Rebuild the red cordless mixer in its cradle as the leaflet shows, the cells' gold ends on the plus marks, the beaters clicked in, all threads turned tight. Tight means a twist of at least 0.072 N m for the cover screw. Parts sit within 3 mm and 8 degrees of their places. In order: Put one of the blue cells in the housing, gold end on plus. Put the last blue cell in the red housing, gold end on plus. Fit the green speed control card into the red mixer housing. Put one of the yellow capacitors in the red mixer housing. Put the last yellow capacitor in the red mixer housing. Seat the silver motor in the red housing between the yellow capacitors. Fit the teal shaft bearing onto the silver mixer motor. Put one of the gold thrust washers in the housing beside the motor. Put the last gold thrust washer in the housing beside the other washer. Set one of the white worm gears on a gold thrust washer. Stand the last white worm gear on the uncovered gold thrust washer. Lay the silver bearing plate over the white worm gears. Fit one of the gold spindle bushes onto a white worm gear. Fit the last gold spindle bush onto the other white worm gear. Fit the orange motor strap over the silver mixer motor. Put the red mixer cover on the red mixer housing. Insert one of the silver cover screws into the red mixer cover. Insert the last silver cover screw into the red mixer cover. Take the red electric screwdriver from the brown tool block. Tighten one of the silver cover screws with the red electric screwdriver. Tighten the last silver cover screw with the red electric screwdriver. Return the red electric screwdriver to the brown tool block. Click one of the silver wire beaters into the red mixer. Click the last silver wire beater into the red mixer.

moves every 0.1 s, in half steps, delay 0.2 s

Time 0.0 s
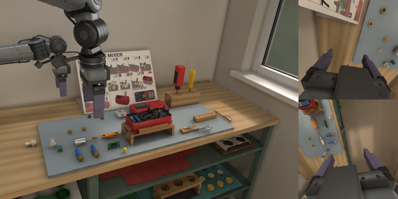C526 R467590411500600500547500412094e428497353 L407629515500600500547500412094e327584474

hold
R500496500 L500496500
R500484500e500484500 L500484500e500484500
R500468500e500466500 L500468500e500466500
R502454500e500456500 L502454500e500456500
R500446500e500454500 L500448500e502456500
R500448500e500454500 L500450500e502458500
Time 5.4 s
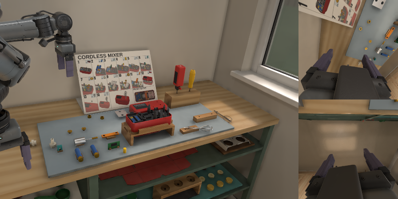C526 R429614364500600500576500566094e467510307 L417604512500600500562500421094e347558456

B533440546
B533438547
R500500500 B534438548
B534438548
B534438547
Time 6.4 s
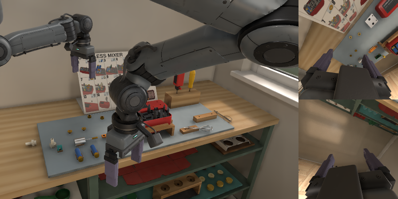C526 R501614376500600500548500588094e556510336 L437604510500600500585500448094e392558433

B526452537
B524456534
B521459531
B518464527
B515470523
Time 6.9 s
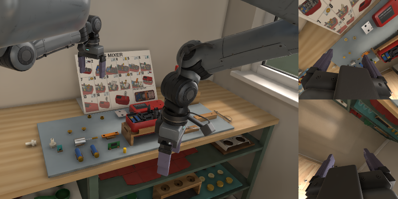C526 R528614389500600500534500594094e587510356 L446603511500600500592500461094e411558429

B513476519
B510481514
B506487509
B503493505
hold
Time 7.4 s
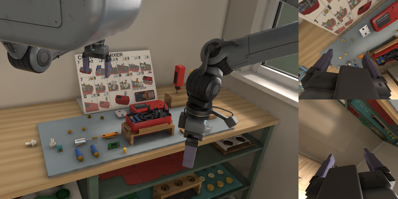C526 R541614396500600500527500596094e601510366 L450603513500600500595500468094e420558428

hold
hold
hold
hold
hold
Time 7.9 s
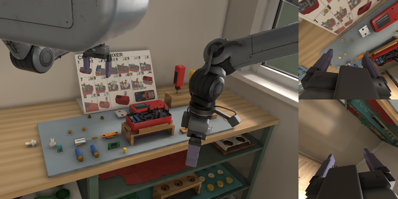C526 R542614397500600500527500596094e601510367 L450604513500600500595500469094e420558428

L501496506504502500500
L505486515510504503500
L508478523514508503500
L511468529520512504500
L519460536526516505500
L524452539531520507500
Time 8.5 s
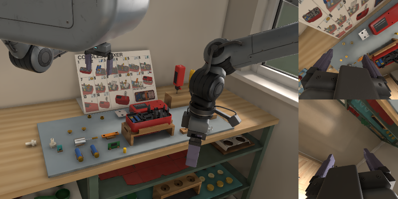C526 R542614397500600500527500596094e601510367 L452599517498599511593506463094e419558429

L534442540535524508500
L543436536539528508500
L551432533543532510500
L558428526545536511500e458490518
L565426516547540511500
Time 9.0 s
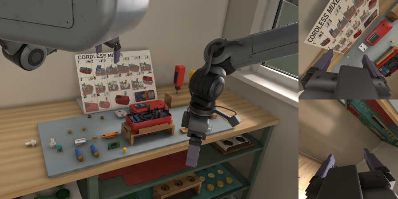C526 R542614397500600500527500596094e601510367 L462583527497589545580529448094e410556433

L570432503547542511500
L565442490543544508500e434470534
L559462474537546508500e424460537
L544488458529548509500e418450538
L524522444517546510500e414442534
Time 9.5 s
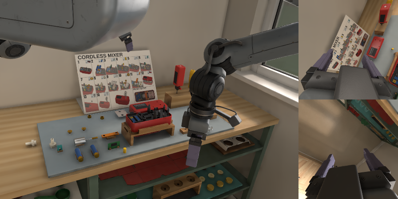C526 R542614397500600500527500596094e601510367 L480566527515564576552560439094e394549442

L495552431505544513500e413438526
L464578418490538515500e414434518
L433598409480532516500e415432510
L401608404470524519500e415432502
L376610397464516523500e420434494
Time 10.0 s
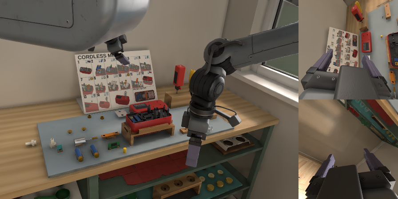C526 R542614397500600500527500596094e601510367 L476581506535565567519565426094e370531448

L358600393460508522500e427434487
L346588390455502524500e432438481
L342574388455494524500e440444476
L348558388458488522500e446450473
L358542389460486522500e452454473
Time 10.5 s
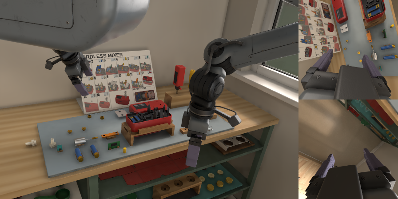C526 R542614397500600500527500596094e601510367 L437607477523591535503536407094e350514444

L374526397464484521500e459462472
L394516409470484517500e468468475
L413510423474486516500e476476480
L434504439479488512500e482484482
L456500457485492509500e487488489
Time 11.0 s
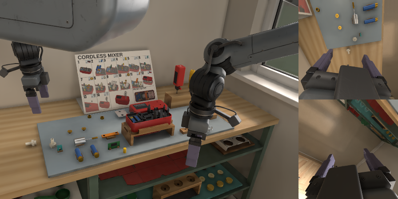C526 R542614397500600500527500596094e601510367 L405614450504600507513507401094e340504436

L476500478491494505500
L493500493
L498500500
hold
hold
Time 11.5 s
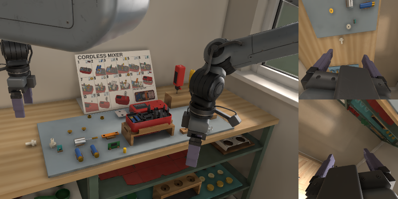C526 R542614397500600500527500596094e601510367 L399614443500600500517500401094e338503434

B501499502
B505494507
B510488514
B516481522
B522475529
B527469536
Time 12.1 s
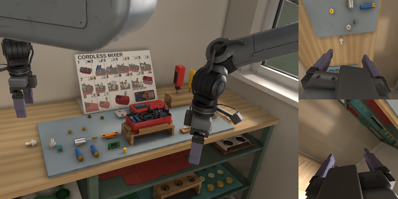C526 R546614402500600500523500597094e607510375 L401614443500600500521500402094e341503432

B531464541
B535460547
B538457551
B541454555
B544452558
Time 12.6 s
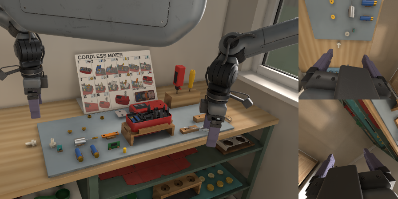C526 R562614427500600500507500600094e626510410 L412614444500600500537500407094e354503422

B546450560
B546449561
B546449561
B546450560
B545451559
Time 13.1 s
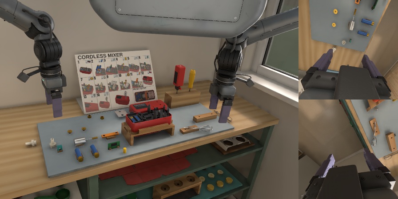C526 R576614466500600500483500599094e643510464 L427614448500600500557500418094e375503413

B543453557
B539457552
B535460548
B532464543
B528469537
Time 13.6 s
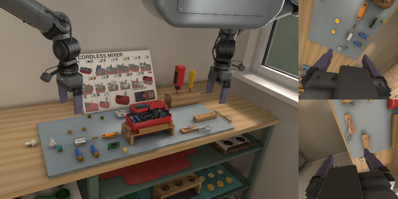C526 R581614503500600500463500593094e646510515 L439614454500600500573500432094e396503409

B523474531
B517479524
B511486516
B506492509
hold
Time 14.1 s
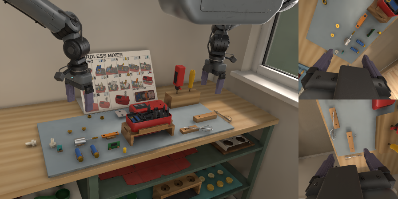C526 R581614522500600500453500588094e644510541 L445614458500600500580500440094e406503409

hold
hold
hold
hold
hold
hold
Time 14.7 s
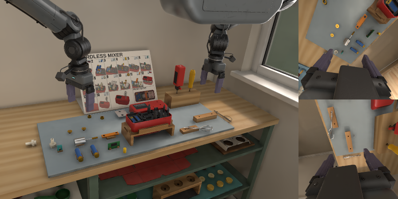C526 R580614523500600500453500588094e644510543 L445614458500600500580500441094e407503409

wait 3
L507508495500506500488
L513520489500514500500
L522544480500520500500
L529564475500526500500
L535578469500528500500
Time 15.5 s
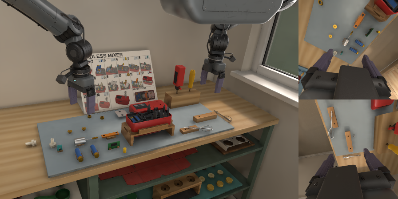C526 R580614523500600500453500588094e644510543 L447619456500600500575500433084e407505410

L537584468500528500500
L535582469502526500500
L531572473502524500500e514542523
L524558478500520500500
L518546486500516500500
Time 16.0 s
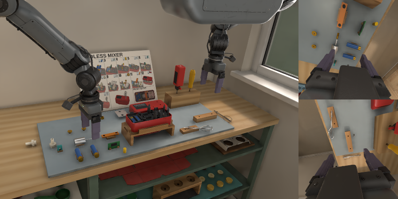C526 R580614523500600500453500588094e644510543 L457641447500600500555500417082e411518416

L511532489500512500500
L505518494500508500500
hold
hold
L500500500
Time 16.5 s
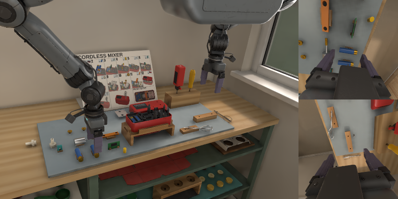C526 R580614523500600500453500588094e644510543 L459649445500600500546500411082e413523419

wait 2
L500504500
L502510500
L502514500502500498500
L502514500
L500514498500500500500
L502514500
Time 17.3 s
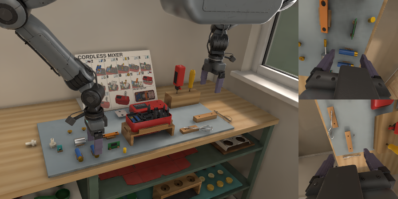C526 R580614523500600500453500588094e644510543 L460652445500600500547500411082e414524419

L500514500
L500512500
L500508500
L500504500
L500502500
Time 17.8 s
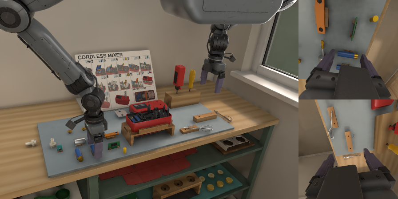C526 R580614523500600500453500588094e644510543 L460655445500600500547500411082e415527421

hold
hold
L500500500500500500473
hold
hold
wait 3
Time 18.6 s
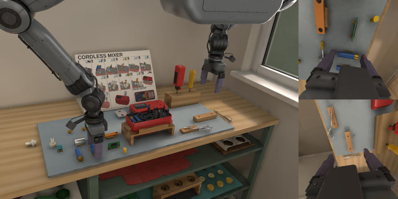C526 R580614523500600500453500588094e644510543 L460655445500600500546500411068e415527421

L500498500
L500488500
L500474500
L506458505
L517442514
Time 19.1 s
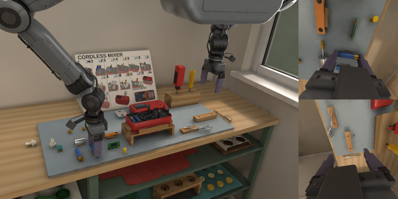C526 R580614523500600500453500588094e644510543 L460653445500600500546500411064e414525420

L533430529e491480511
L548426541e495488532
L561428550
L567432555
L570438559
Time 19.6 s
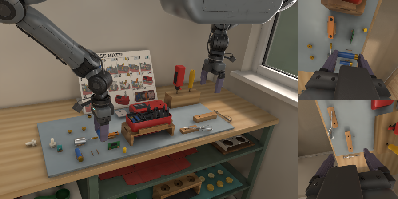C526 R580614523500600500453500588094e644510543 L468636452500600501547500411064e412521424

L574446564e532528604
L574456562e543526613
L570466559
L561480550e549516591
L550496541e544502583
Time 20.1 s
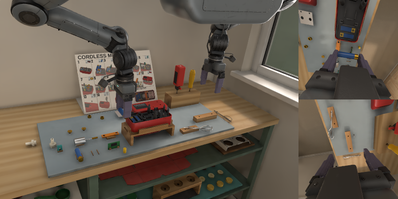C526 R580614523500600500453500588094e644510543 L488621469500600501546500411064e422528450

L535514530e533502555
L520526518e522510522
L510528505
L502520500
hold
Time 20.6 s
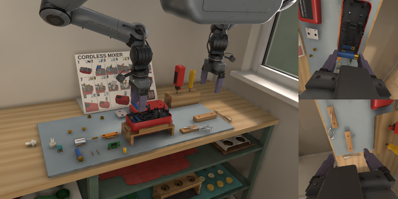C526 R580614523500600500453500588094e644510543 L498623477500600500547500411064e430530462

L500502500
hold
hold
hold
hold
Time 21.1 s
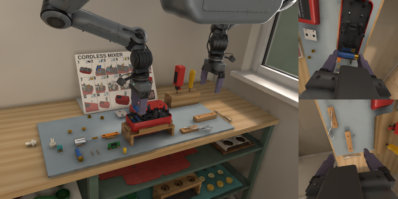C526 R580614523500600500453500588094e644510543 L499625477500600500546500411064e430531462

hold
L500504500
L502508500
L504512500
L502512502
L500508502
L500506500
L500506500
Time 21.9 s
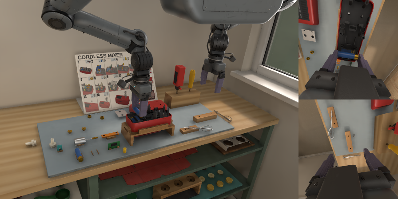C526 R580614523500600500453500588094e644510543 L499628477500600500546500411064e431532461

L500506500
L500506500
L500506500
L498506500
L500506500
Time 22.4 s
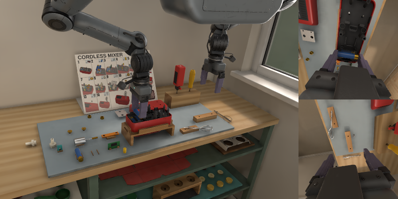C526 R580614523500600500453500588094e644510543 L499629477500600500546500411064e431533461

hold
hold
hold
L500504500
L500508500
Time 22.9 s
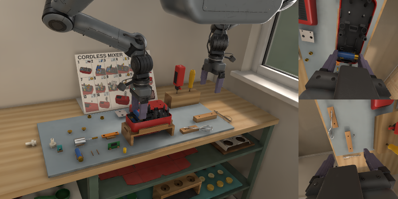C526 R580614523500600500453500588094e644510543 L499630477500600500546500411064e431533461

L500508500
L498508500
L498506500
L498508500500500500510
L498510500500500500506
hold
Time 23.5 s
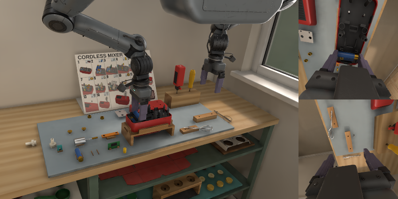C526 R580614523500600500453500588094e644510543 L499631477501600500546500411064e431534460

hold
hold
hold
hold
hold
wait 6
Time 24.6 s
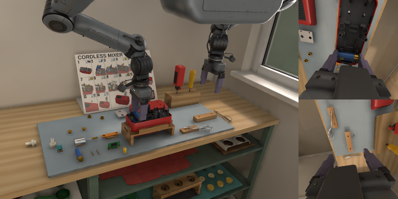C526 R580614523500600500453500588094e644510543 L499632477500600500546500411064e431534460

hold
hold
hold
hold
hold
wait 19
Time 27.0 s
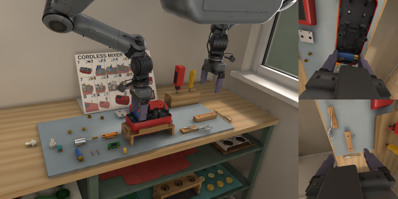C526 R580614523500600500453500588094e644510543 L499632477500600500546500411064e431534460

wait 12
L498506500
L498496500
L496482498500500500517
L489470493
L476470482
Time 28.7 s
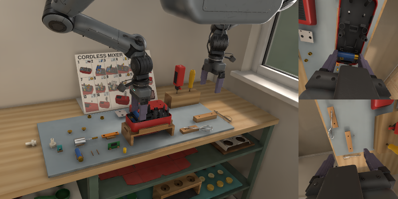C526 R580614523500600500453500588094e644510543 L499630477500600500546500411064e431533460

L449484463
L427500447e444468434
L414516435e440464414
L414528435e448466398
L414536433e456466395
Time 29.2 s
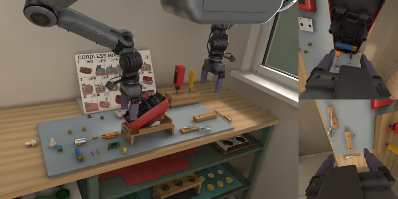C526 R580614523500600500453500588094e644510543 L484628467500600500546500411081e419526446

L412540435e466464400
L414542437e475466409
L416544437e485472424
L423544442e492480439
L433540449e496486455
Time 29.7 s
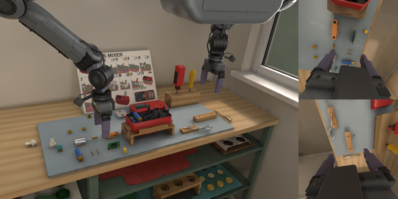C526 R580614523500600500453500588094e644510543 L461639449500600500546500411081e410517421

L446534460e499492470
L459528470e500496482
L474520479
L485514490
L494508495
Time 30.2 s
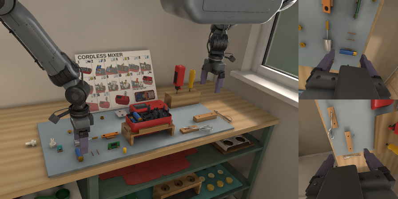C526 R580614523500600500453500588094e644510543 L447647439500600500546500411081e410515413

hold
L500500500
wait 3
L500504500
L500510500
L500514500
